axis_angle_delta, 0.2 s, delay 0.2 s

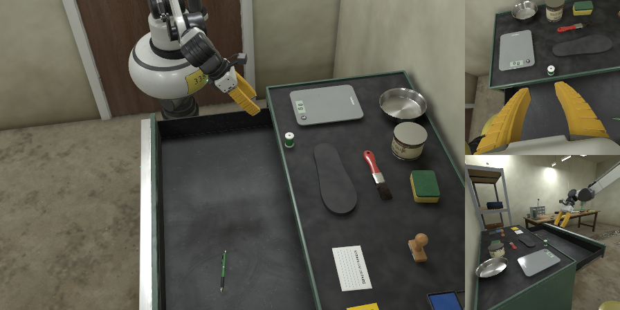R 568 -196 1008, 40 39 -83, 72 -69 2, 54. Camera 1315 -1128 2082, -46 50 -74, 78 62 -6

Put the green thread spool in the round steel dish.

position: 6.3 2.0 -5.1; rotation: -0.51 0.79 -0.34 5.4; gripper: 5.4
